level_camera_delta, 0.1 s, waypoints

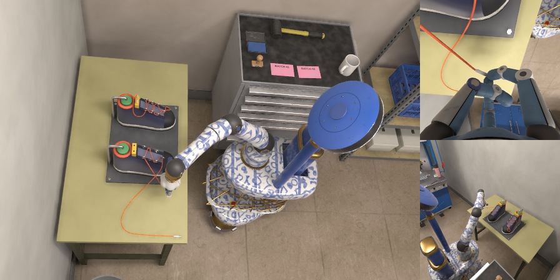R 117 1845 649, -5 100 2, 90 5 -43, 12, tips 0 28 100, 7 0 134, -7 1 134. Base. Camera 1962, 15 89 44, 99 -17 0

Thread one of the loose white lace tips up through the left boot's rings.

R526511490496471488496t500500500i490499493m511497493 B500500500
